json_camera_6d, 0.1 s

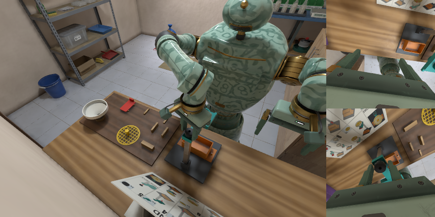R 89 79 533, 6 70 71, -61 -54 58, 41. L 342 92 459, 7 68 73, -80 -40 45, 110. Base. Camera 719, -7 -69 -72
{"right": {"position": [0.089, 0.079, 0.533], "rotation": [-0.792, 0.466, -0.395, -0.609, -0.543, 0.579], "gripper": 0.041}, "left": {"position": [0.342, 0.092, 0.459], "rotation": [-0.596, 0.611, -0.521, -0.800, -0.397, 0.449], "gripper": 0.110}, "base": [0.000, 0.000, 0.000]}

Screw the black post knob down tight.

{"right": {"position": [0.089, 0.079, 0.532], "rotation": [-0.428, 0.663, -0.614, -0.902, -0.271, 0.335], "gripper": 0.041}, "left": {"position": [0.342, 0.092, 0.459], "rotation": [-0.596, 0.611, -0.521, -0.800, -0.397, 0.449], "gripper": 0.110}, "base": [0.000, 0.000, 0.000]}
